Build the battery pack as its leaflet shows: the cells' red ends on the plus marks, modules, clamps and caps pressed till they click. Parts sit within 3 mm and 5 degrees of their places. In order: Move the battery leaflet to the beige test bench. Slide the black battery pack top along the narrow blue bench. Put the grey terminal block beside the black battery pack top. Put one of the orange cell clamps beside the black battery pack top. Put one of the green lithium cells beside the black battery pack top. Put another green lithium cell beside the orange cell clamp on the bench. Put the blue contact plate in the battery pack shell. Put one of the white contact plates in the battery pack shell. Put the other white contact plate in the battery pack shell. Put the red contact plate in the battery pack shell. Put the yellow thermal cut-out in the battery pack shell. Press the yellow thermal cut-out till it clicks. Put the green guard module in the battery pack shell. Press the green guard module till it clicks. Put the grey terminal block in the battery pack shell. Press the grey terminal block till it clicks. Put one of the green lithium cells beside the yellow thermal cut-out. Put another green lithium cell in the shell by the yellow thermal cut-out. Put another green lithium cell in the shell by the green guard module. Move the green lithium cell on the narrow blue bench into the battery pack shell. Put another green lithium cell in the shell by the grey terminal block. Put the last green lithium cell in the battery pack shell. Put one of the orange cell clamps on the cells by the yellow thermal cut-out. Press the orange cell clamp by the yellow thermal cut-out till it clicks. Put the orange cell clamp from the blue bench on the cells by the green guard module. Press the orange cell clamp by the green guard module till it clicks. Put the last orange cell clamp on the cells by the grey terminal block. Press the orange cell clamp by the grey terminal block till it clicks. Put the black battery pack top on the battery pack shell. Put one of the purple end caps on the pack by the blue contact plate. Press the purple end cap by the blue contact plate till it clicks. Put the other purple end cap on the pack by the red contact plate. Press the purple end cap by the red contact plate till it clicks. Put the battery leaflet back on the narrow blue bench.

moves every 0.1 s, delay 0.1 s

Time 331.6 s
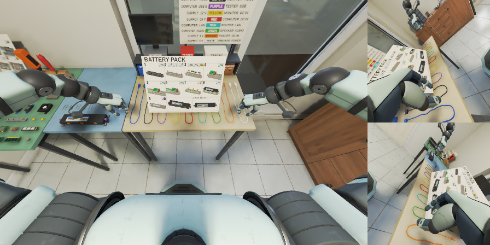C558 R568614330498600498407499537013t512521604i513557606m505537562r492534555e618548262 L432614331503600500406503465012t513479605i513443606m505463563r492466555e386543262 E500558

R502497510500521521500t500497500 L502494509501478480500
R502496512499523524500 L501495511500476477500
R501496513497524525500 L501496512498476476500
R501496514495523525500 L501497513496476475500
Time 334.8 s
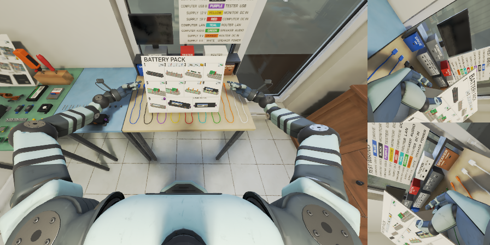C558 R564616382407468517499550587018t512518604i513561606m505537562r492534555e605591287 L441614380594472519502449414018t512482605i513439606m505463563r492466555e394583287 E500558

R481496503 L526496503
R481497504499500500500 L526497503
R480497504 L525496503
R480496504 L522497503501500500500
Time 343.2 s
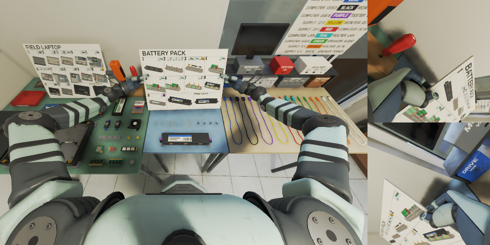C558 R550608386407469518499552586000t513534604i514542605m505538553r492536547e603582290 L455606383594471518502450413000t513470604i515462603m505461554r491463547e396576290 E500558

R494516497 L506516498
R494511497 L505511498
R493507497 L505507498
L505503498
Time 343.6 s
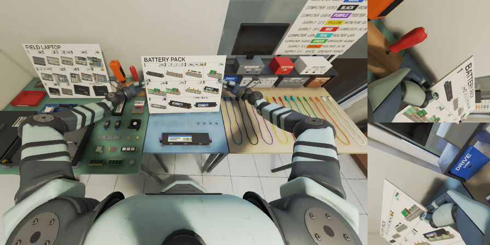C558 R550615386407469518499551586000t513534604i514542605m505538553r492536547e601587291 L455613383594471518502450413000t513471604i515462603m505461554r491463547e398582291 E500558

R494501498
hold
hold
Rt502526487i505474485 Lt503474488i504518489m500501499
Rt500509497i501490496 Lt501490497i501506497m500501500
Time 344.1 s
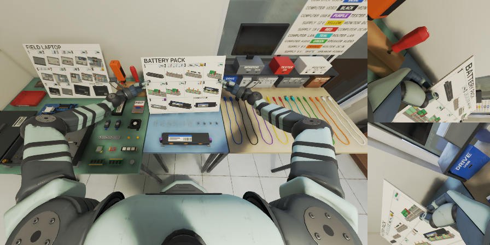C558 R550615386407468518499551586000t513533604i514542605m505538553r492536547e600588292 L455614383594471519502450413000t513471604i515461603m505461554r491463547e399583292 E500558

Rt500499500i500501500 Lt500501500i500499500m500500501
Lm500500501
Rt500500499 Li500499500
Rt500501499i500501500 Lt500500499i500499500
Rt500499499i500503500 Lt500501499i499497500
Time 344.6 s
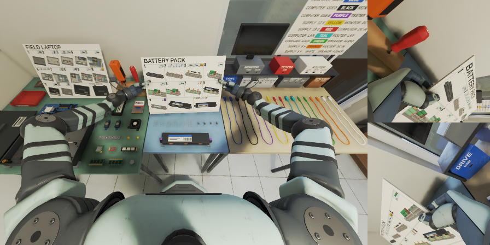C558 R550615386407469517499551586000t514530604i514544605m505538553r492537546e600588292 L456614383594471519502450413001t513474605i515460603m505461554r491463546e399582292 E500558

Rt499495500i499508500m500499502r500499504 Lt500504499i499491501m500500502r500500502
Rt499491500i499511500m500498504 Lt500508500i498485502m500503505r500502506
Rt499487500i499513500m500499508r500498508 Lt501510500i499484502m500501504r500504507
Rt499491500i499510500m500500508 Lt501508500m500502504r500502507
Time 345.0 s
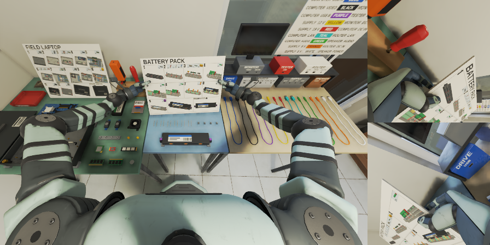C558 R549616385407469517498551586008t513524604i514552605m505536556r492535549e600588292 L456614383594471518502450413012t512480604i513449604m505463557r491465550e399582292 E500558

Rt500496500m500501507r500499506 Lt500502501i499494501m500501503r500501505
Rm500501506r500500503 L500499499t499498500m500501503r500500503
Rt500501500 Lt500497500m500500502r500500504
Rm499501503r499500502 Li500499500r500500504
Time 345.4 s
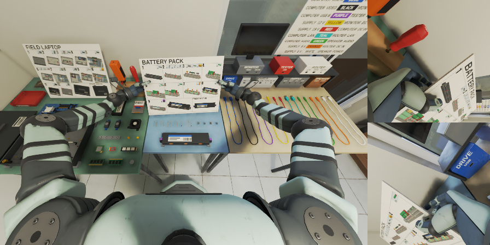C558 R549615386407469517498551586019t513517604i513560605m505537564r492534555e600589292 L456614383594471519502450413019t512484604i512440606m505464561r491466554e399582292 E500558

Rm499500500
R500499497m500500498 L501499498r500500504
R508502496 L493501496
R517505495m500500498r500500502 L483504495
R526508495r501500500 L475507494
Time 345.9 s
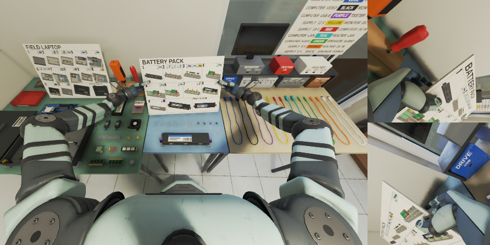C558 R550616385407468517498551586018t513518604i513560605m505537564r491534556e600589291 L455614383594471518502450413018t513482604i513439606m505464562r492466557e399582292 E500558

R528507493 L472507492r500500498
R526503486r500500499 L474503486
R521496479r500500499 L478496479r500500498
R514486469 L488487468
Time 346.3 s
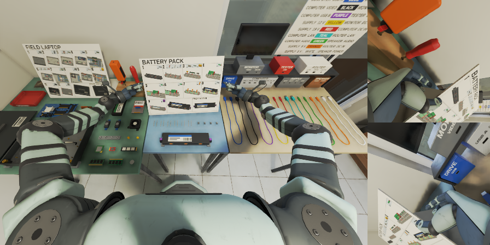C558 R561619382407468517498551586018t512518604i513560605m505537563r492534556e603592288 L444617379594471519502450413018t513482604i513439606m505464562r492466557e395585288 E500558

R506480461502498500500 L496480461502502500500
R503479459508491501500 L499479459508509499500
R502483463514484502500 L498483463514515498500
R501490475517481502500 L497492476517518499500
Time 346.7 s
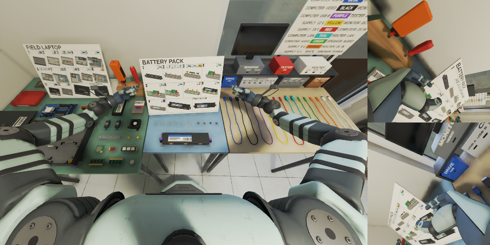C558 R565612368406467511494547588018t512518604i513560605m505537563r492534556e613584279 L441610365594470513497454411018t513482604i513439606m505464562r492466556e386578279 E500558

R500496484518481500500 L497497486517519500500
R499499488518482499500 L499499490517518501500
R501501490516485498500 L499499491516515502500
R502501491513488498500 L500499491515513502500
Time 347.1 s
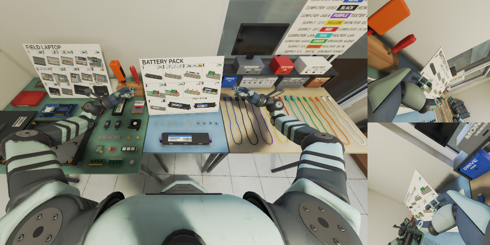C558 R565609359408468478469524592018t512518604i513560605m505537563r492534556e606597283 L440608356594470481473477407018t513482604i513439606m505464562r492466556e390588281 E500558

R501499491513488498500 L499499492513512502500e524537510
R500498490515487498500 L499500492514513503500e523530508
R500498488520483495500e478496520 L498499491519517506500
R501497486525480492500e478484524 L498498488524520508500
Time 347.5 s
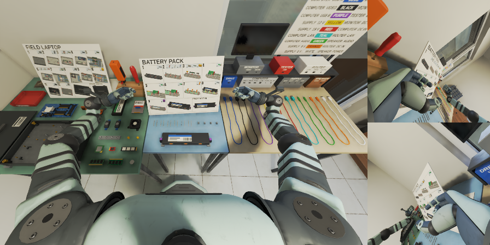C558 R566610355413478456454507588018t512518604i513560605m505537563r492534556e596605288 L439608353589480459457494410018t513482604i513439606m505464562r492466556e399602286 E500558

R502494485527479490500e482477523 L497496486527520510500e517490519
R501494484528480489500e490475517 L498495485528519512500e506479515
R501494482529482487500e502475508 L497495484528518514500e500474511
R501495482529485485500e514474499 L498495484528516516500e495472507
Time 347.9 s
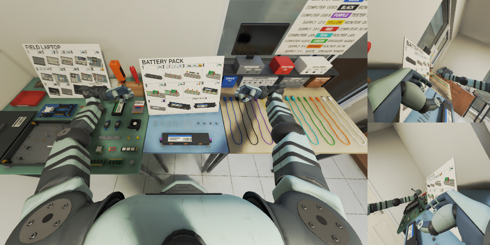C558 R567610349428510431430485570018t512518604i513560605m505537563r492534556e591598295 L437609348574512434433517428018t513482604i513439606m505464562r492466556e406600292 E500558

R501496481529487484500e523471493 L499495484528514517500e489469502
R501497481528489483500e525465490 L499496484527511518500e485466498
R501497482527491483500e520462491 L498497484527509518500e487464497
R501497483525493484500e511466495 L498498485525507517500e494467499
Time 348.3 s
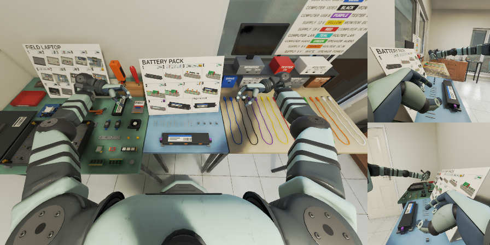C558 R568610342450554432414479547018t512518604i513560605m505537563r492534556e600585292 L436609342552555434415523452018t513482604i513439606m505464562r492466556e401587292 E500558

R500498487517496489500 L499499489517504511500e499478502
R500500492510499494500 L500500493509502506500e502487501
R500501495506499496500 L501500495505502504500e502489502
R499500496505499496500e497491502 L506499495504503503500e504479503
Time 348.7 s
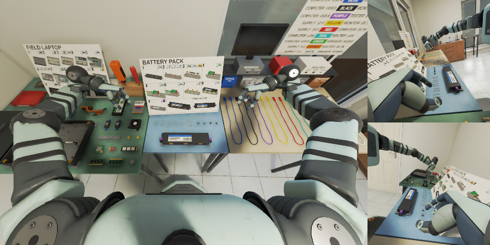C558 R568610338465577447408483536018t512518604i513560605m505537563r492534556e603574291 L435610338537578449409519463018t513482604i513439606m505464562r492466556e399576292 E500558

R499499495505500497500e497486502 L505498495504502503500e503466501
R499498494504499497500e497482501 L498499495505499503500e504461497
R497498493504498498500e494476502 L496501495505498504500e506467498
R497499494504498497500e492469501 L497502495505499504500e509474501
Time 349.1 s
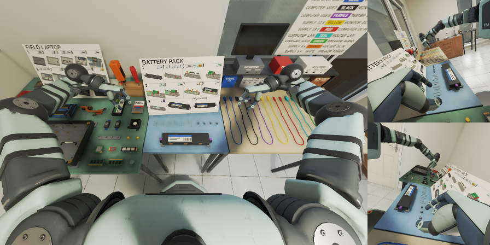C558 R568610337470582452407485534018t512518604i513560605m505537563r492534556e602568291 L435609337532583454407517466018t513482604i513439606m505464562r492466556e400563292 E500558

R501499495505500496500e490466500 L499501495505500504500e511477502
R502500495505500497500e489471499 L500500495505501503500e512480501
R501499494505500497500e487475501 L500499494505501503500e512481502
R500499493506500496500e481471502 L500499494506500505500e517475501
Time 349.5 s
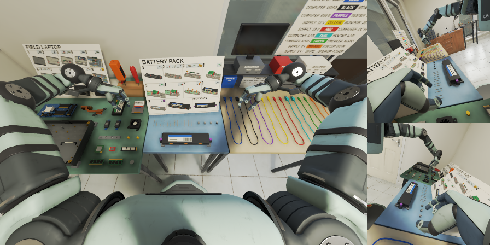C558 R568610336474587458406487532018t512518604i513560605m505537563r492534556e598554291 L434610336528587460407515467018t513482604i513439606m505464562r492466556e404552292 E500558

R500498491510501494500e470460501 L500500493510500507500e527464499
R500498489513501492500e463454498 L500499491513500509500e534459497
R501498489515501490500 L498499489514499510500e536462495
R501498488516502489500 L498499489515498511500e535464490
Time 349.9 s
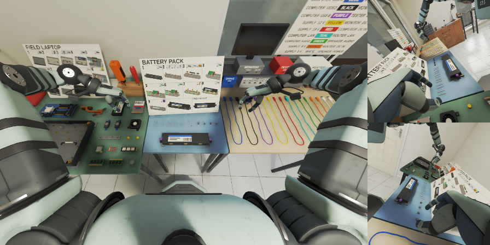C558 R568611333481594470405491531018t512518604i513560605m505537563r492534556e587538291 L434610334520594472406511469018t513482604i513439606m505464562r492466556e415537291 E500558

R501498487519503488500e458463486 L499500488518497513500e540464487
R501499487519504488500e466466481 L499500487518497513500
R501500490512502492500e481481487 L499500490512498509500
hold
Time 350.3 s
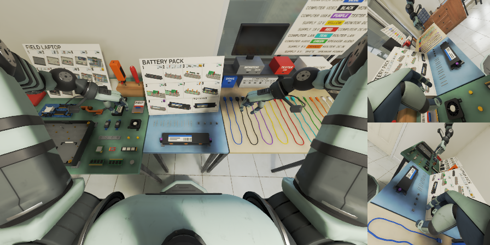C558 R570611329497600496406499534018t512518604i513560605m505537563r492534556e570522286 L433611331504600496406502466018t513482604i513439606m505464562r492466556e431522286 E500558

L500500501
hold
hold
hold
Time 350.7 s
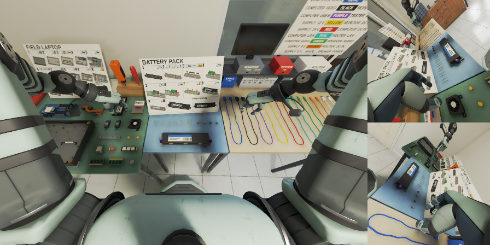C558 R570611329500600499406500534018t512518604i513560605m505537563r492534556e568520284 L432611331501600500406501466018t513482604i513439606m505464562r492466556e434521286 E500558

R500498496 L500498496
hold
hold
hold
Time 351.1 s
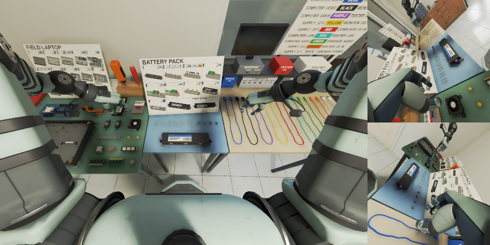C558 R570611329500600499406500534018t512518604i513560605m505537563r492534556e568520284 L432610330501600500406501466018t513482604i513439606m505464562r492466556e434521286 E500558

hold
hold
L500499498
hold
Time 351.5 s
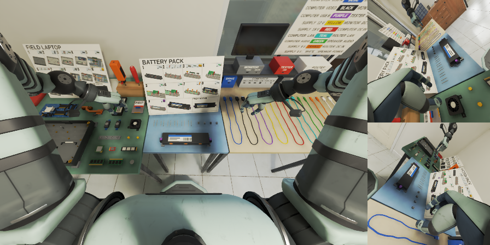C558 R570611329500600499406500534018t512518604i513560605m505537563r492534556e568520284 L432610330501600500406501466018t513482604i513439606m505464562r492466556e434521286 E500558

hold
hold
hold
hold
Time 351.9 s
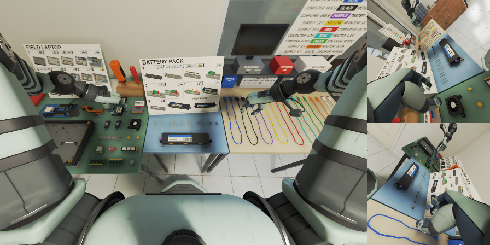C558 R570611329500600499406500534018t512518604i513560605m505537563r492534556e568520284 L432610330501600500406501466018t513482604i513439606m505464562r492466556e434521286 E500558

hold
hold
hold
hold
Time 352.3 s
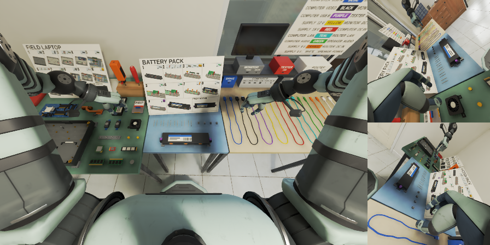C558 R570611329500600499406500534018t512518604i513560605m505537563r492534556e568520284 L432610330501600500406501466018t513482604i513439606m505464562r492466556e434521286 E500558

done
